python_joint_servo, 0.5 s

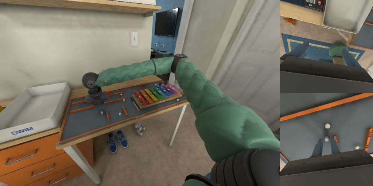R joints 98 30 -97 116 -86 84 -94, 633 18 797, 0 0 -100, 0 -100 0, 25. L joints 154 72 -131 113 114 -103 37, 590 485 1070, 0 0 -100, 0 -100 0, 110. Torso joints 446. Base. Head -24 34. Camera 141 -32 1223, 76 -34 -56, -40 -92 1
right.servo_j([1.705, 0.517, -1.690, 2.029, -1.493, 1.471, -1.640])
right.gripper.move(0.025)
left.servo_j([2.689, 1.258, -2.281, 1.980, 1.987, -1.793, 0.653])
left.gripper.move(0.110)
torso.move(0.446)
base.move(0.000, 0.000, 0.000)
head.move(-0.414, 0.590)

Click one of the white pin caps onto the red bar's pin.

right.servo_j([1.688, 0.516, -1.699, 2.030, -1.515, 1.461, -1.637])
